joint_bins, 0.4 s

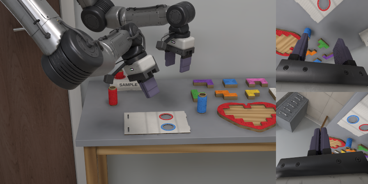R joints 42 17 -89 100 15 -91 39, 418 -22 184, 45 -14 -88, -61 67 -42, 1. L joints 19 14 -25 90 21 -104 73, 479 189 189, -4 1 -100, -75 66 3, 58. Torso joints 583. Base. Camera 545 -1085 685, -14 89 -42, 99 15 -1

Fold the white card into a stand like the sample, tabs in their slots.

128 112 91 117 93 136 116 1 126 110 137 105 110 140 168 157 128 128 128 128
